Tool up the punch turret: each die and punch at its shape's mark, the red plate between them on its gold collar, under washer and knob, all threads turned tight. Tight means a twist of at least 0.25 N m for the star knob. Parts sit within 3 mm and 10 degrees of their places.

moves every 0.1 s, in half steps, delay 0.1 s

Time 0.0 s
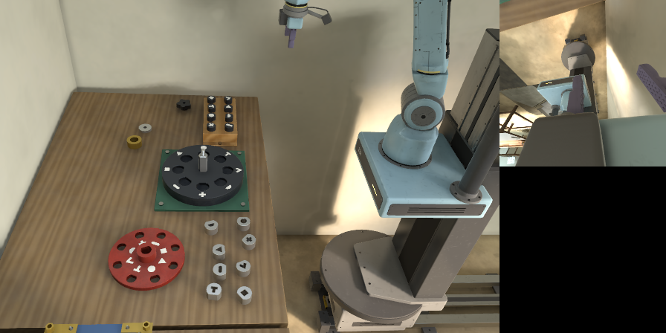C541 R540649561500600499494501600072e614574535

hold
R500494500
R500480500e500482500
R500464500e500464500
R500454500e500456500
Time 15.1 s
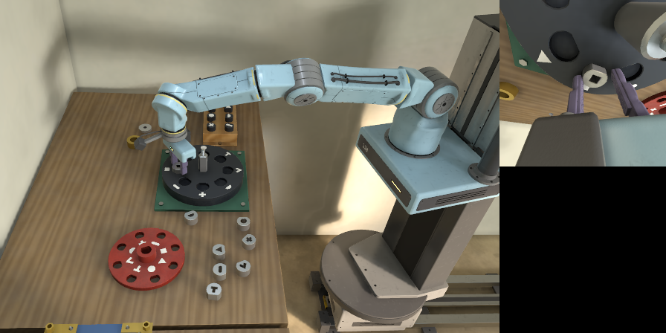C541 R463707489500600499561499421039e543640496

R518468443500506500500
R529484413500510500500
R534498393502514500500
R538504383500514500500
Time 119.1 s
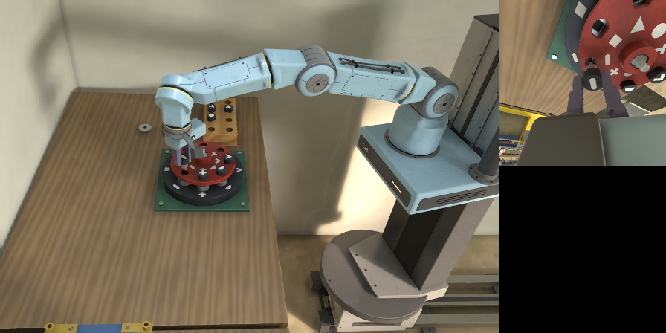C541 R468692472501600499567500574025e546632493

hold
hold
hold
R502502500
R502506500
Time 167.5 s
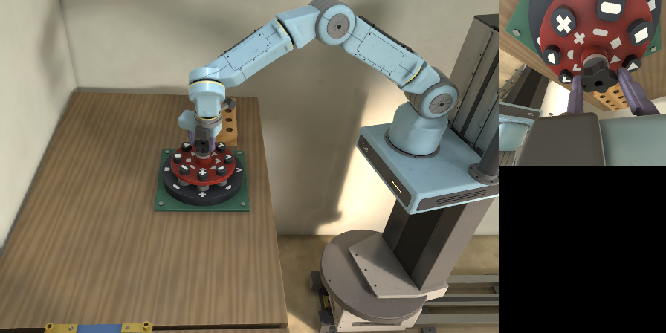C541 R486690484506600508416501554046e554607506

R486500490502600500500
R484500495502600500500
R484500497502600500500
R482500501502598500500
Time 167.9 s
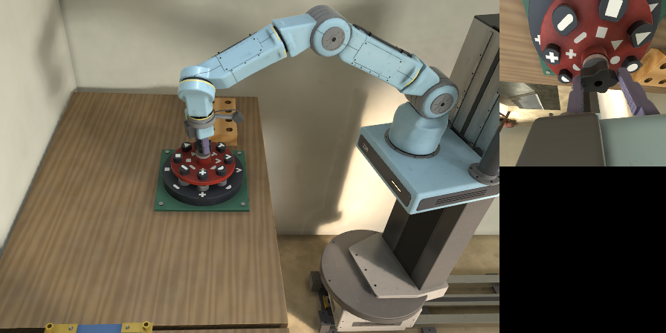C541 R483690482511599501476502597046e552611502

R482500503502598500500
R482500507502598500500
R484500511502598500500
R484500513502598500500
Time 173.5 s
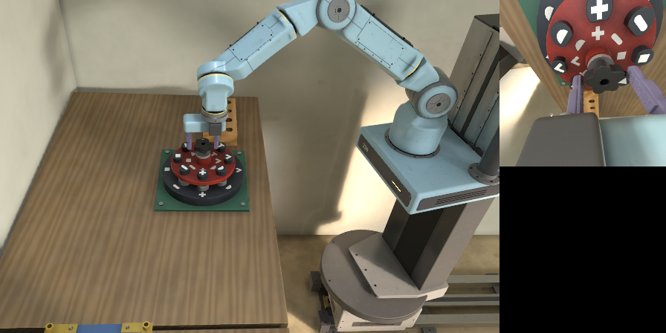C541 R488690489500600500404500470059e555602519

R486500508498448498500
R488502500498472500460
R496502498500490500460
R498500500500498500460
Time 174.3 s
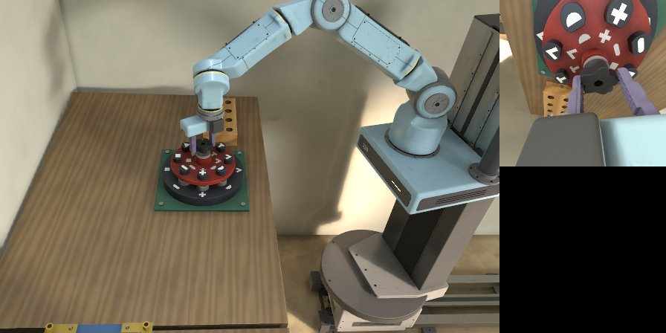C541 R486690490501600499416500446046e554604521

R502500498500522500500
R504500494500548500500
R504500488500580500500
R501500484500600500500
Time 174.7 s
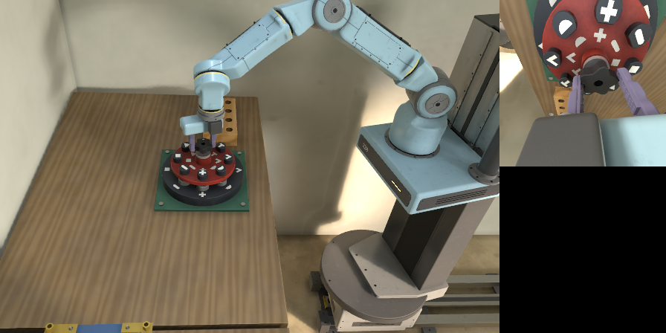C541 R487690488501600499402500479046e554603518

R499500482502608500500e505498468
R495500484502610500500
R492500486500610500500
R488500486502612500500
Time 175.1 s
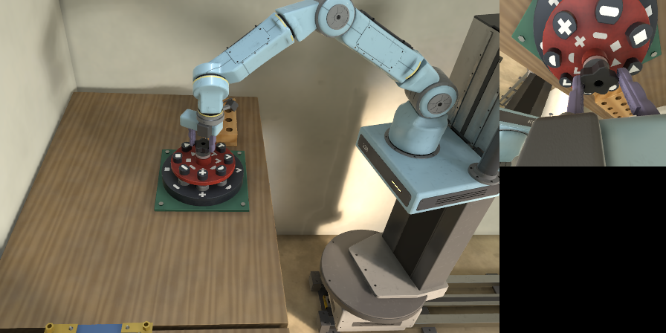C541 R486690484500600499418501557046e555603510

R486498490502614500500
R482498495502616500500
R482498499502616500500
R480498503502616500500
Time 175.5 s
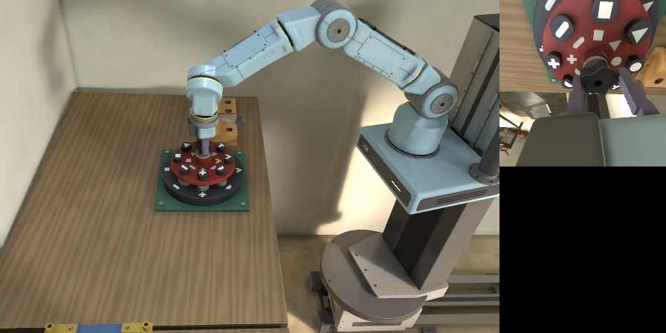C541 R482690482500600499490501600046e555606502

R480498507502616500500
R482498511502616500500
R484498515502616500500
R487498518502616500500
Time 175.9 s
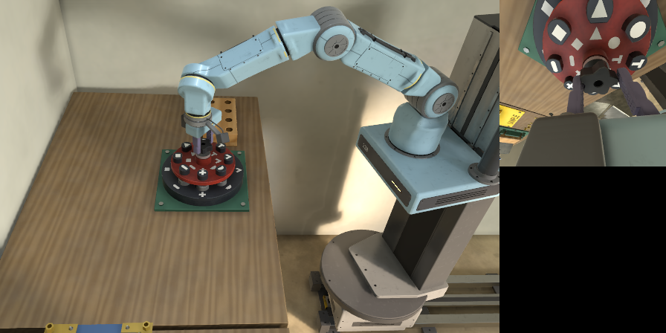C541 R478690483500600498570501571046e554611496

R491498520502616500500
R493498522502616500500
R499498524502616500500
R503498524502614500500
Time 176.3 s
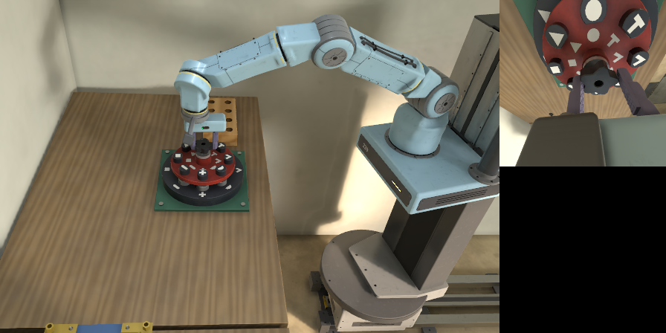C541 R477690487500600499600500491046e554613492

R507498524502614498500
R511498522502616498500
R513496520502614500500
R513496516502600500500
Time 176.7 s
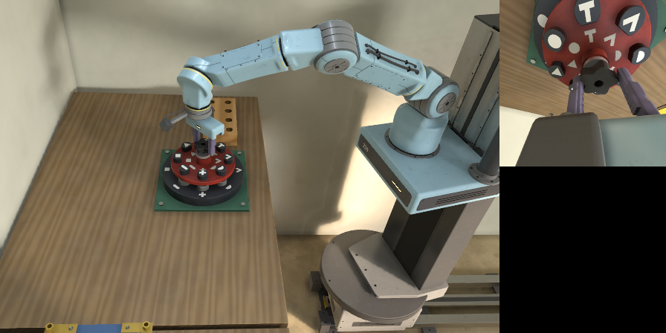C541 R479691491500600499558499419046e557613486

R510496512500572500500
R504496510500542500500
R500496508500520500500
hold
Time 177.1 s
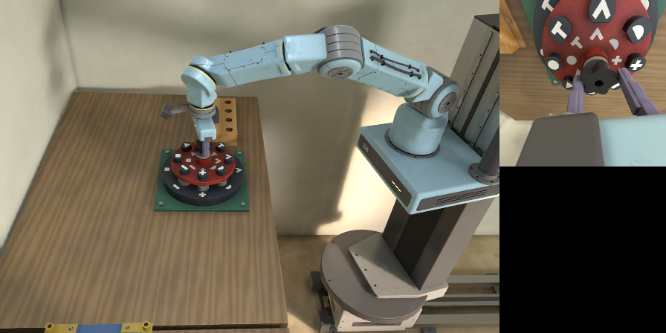C541 R481691491500600499525499403046e558614483

hold
R498496506500500500513
hold
hold
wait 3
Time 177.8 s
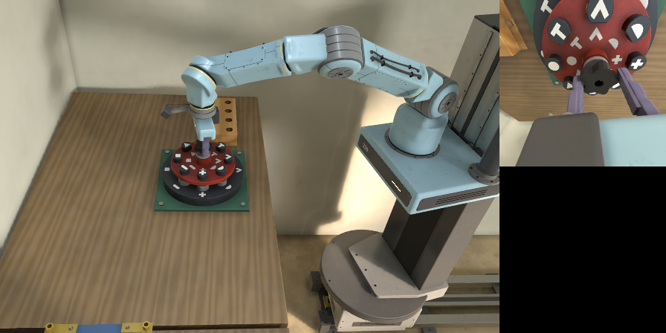C541 R481690492500600499524499403050e558614483

hold
hold
R498500500500494500500
R496500502500482500500
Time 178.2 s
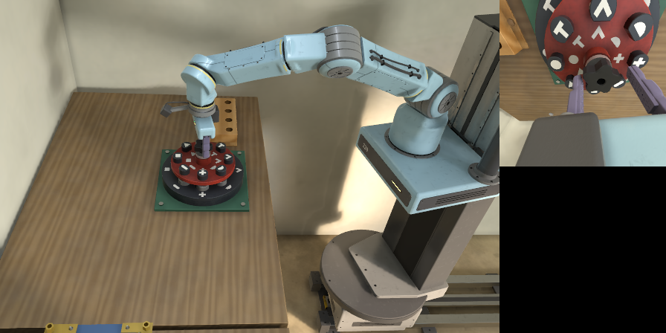C541 R481690492500600499526499403059e558614483

R492500502500462500500
R484500497500428500500
R478502491500400498500
R479502483500390498500
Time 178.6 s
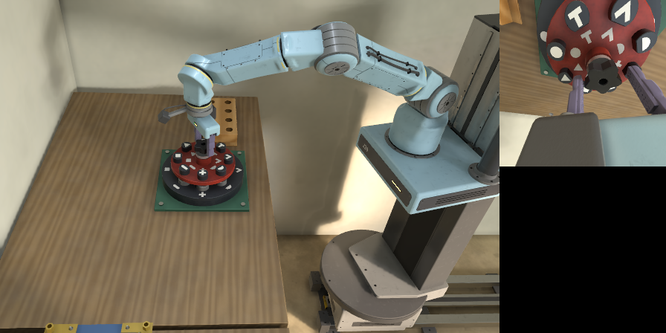C541 R477690492500600499569499427059e555614488

R485500476500384500500
R491500474500384500500
R495500472500384500500
R501500472500386500500
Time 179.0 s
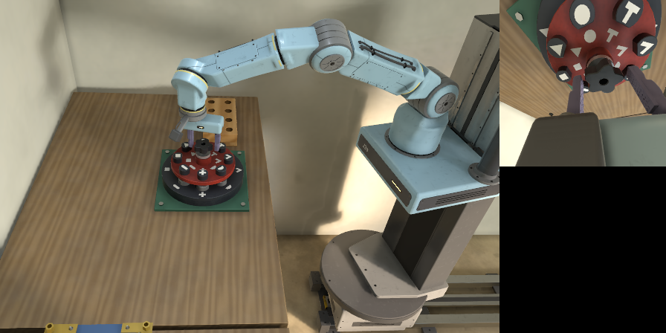C541 R475690486500600499600500506059e553615493

R509500472500386500500
R515500477500386498500
R519500481500384498500
R524500485500384500500
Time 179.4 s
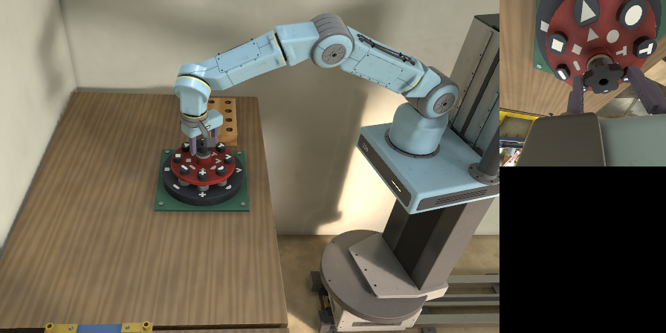C541 R478690481500600499559500581059e554611496

R526500489500386500500
R528500495500384498500
R528500501500384498500
R526500507500384500500
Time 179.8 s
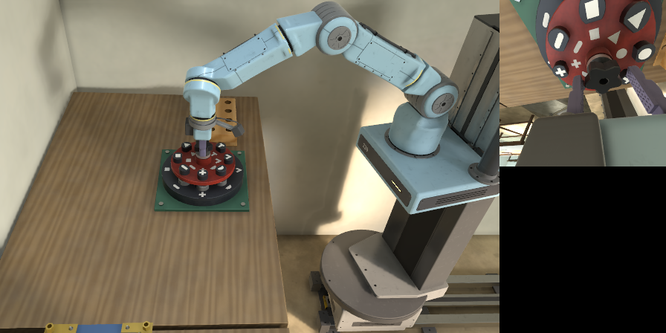C541 R484690480501600499476501597059e555606502

R524500513500384500500
R521500519500386500500
R517500521498386498500
R511500524500388498500
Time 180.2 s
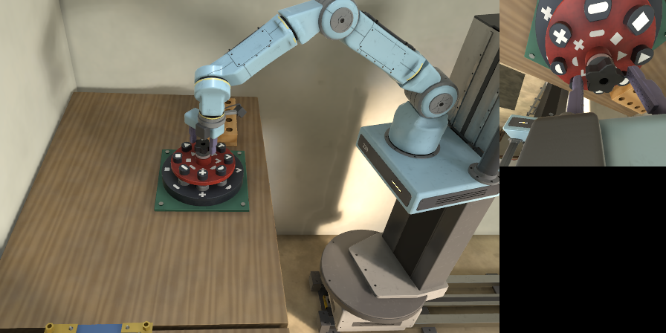C541 R488690484501600499410501544059e556602511

R505500526500392500500
R499500524498394500500
R493500522498402500500
R488500514500426500500
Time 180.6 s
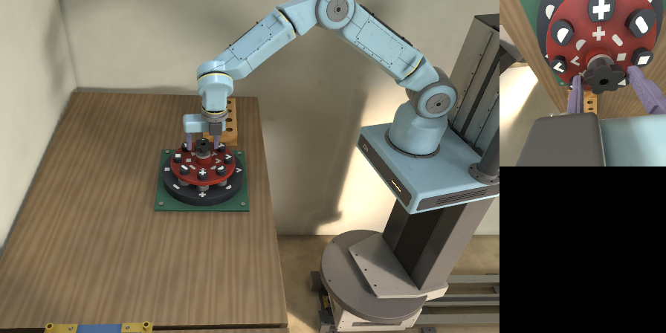C541 R488690489500600499406500467059e555602520

R488500504500452500460
R492502498500476500460
R496500500500494500460
R500500500500500500490
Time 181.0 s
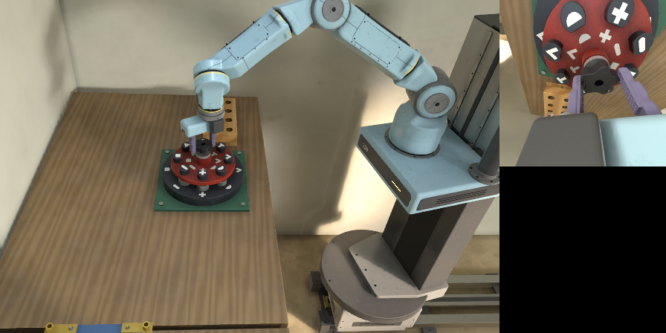C541 R486690490500600499416500446046e554604521

R500500502500500500490
R500500502500500500490
R500500500500502500500
R502500500500514500500
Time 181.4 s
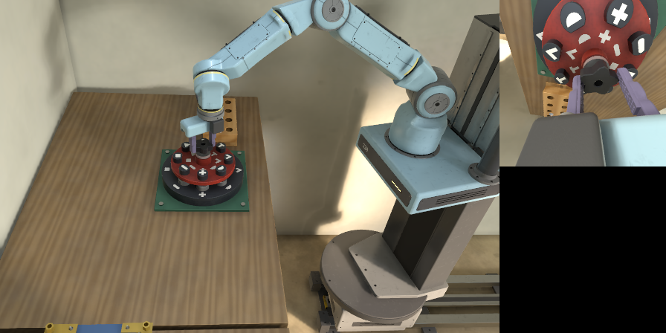C541 R486690490500600499416500446046e553604521

R504500496500532500500
R504500492500562500500
R504500486500590500500
R501500484500604500500e505496470
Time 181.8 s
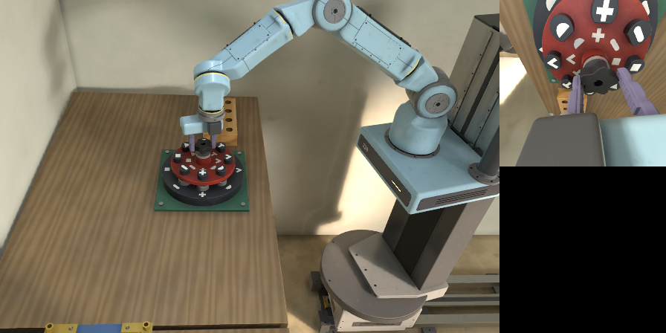C541 R487690488500600499401500487046e554603517

R499500482500608500500e505500468
R495500482502612500500e503504462
R491500484502612500500
R488500486500612500500
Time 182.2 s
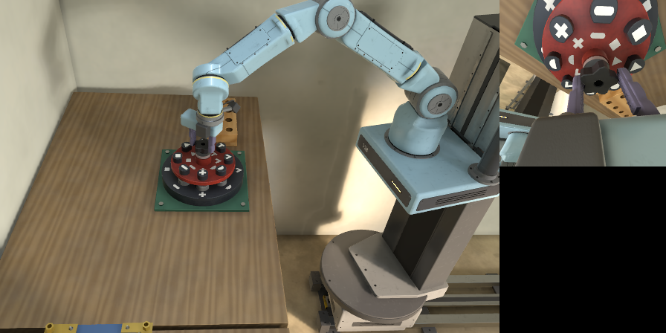C541 R486690483500600499423501564046e555604509

R486498490502614500500
R484498495502616500500
R482498499502618500500
R482498503502616500500
